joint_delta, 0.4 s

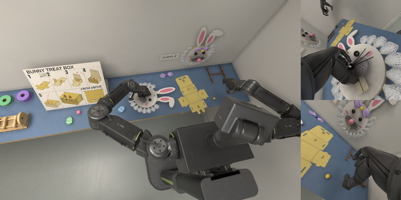R joints 110 101 -116 138 57 -60 45, 389 -348 152, 0 0 -100, 100 0 0, 31, tips 13 9 91, 13 69 91, 5 37 62, -9 34 56, -18 32 50. L joints 81 55 -106 95 123 -46 -74, 472 183 34, 3 -4 -100, 5 100 -4, 15, tips 16 -19 91, 16 -57 92, 5 -37 55, -9 -36 48, -19 -35 44. Torso joints 764. Base. Camera 20 296 1019, 39 -14 -91, -20 -98 7

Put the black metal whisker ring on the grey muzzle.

Rt500500500i500500500m500500500r500500500l500500500 L526514506524494482530501t499499500i498499500m500500507r500502506l501502505 B500500500
